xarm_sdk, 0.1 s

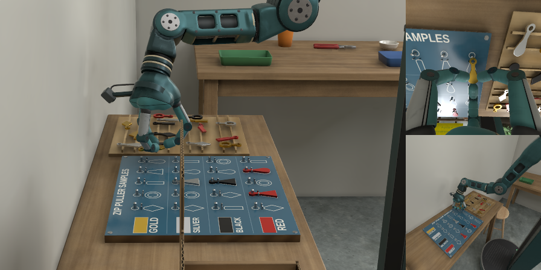R 496 142 840, -7 -1 -100, -45 -89 4, 17, tips 0 -17 137, 14 8 137, -15 9 136. Base. Camera 461 1393 1302, -4 -94 -33, -100 4 2
arm.set_servo_cartesian([496.4, 141.9, 839.9, 177.9, 3.3, -27.2])
arm.set_gripper_position(98)
arm.move_thumb(0.0, -16.8, 136.8)
arm.move_index(14.4, 8.3, 137.0)
arm.move_middle(-14.7, 8.5, 136.2)
base.move(0.0, 0.0, 0.0)

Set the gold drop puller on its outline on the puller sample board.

arm.set_servo_cartesian([496.2, 146.0, 834.1, 177.6, 4.3, -30.1])
arm.set_gripper_position(11)
arm.move_thumb(0.0, -14.9, 135.2)
arm.move_index(11.4, 6.3, 135.2)
arm.move_middle(-12.4, 7.1, 135.0)
base.move(-0.1, 0.0, 0.0)
